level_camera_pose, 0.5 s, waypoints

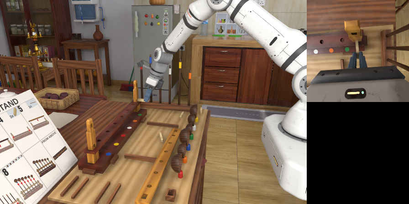R -36 436 1162, -34 94 8, 26 1 97, 8. Base. Camera 542, 0 36 93, 100 1 0
R491609541466594508526501597008 B500500500

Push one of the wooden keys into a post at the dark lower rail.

R484609543466594509526501597023
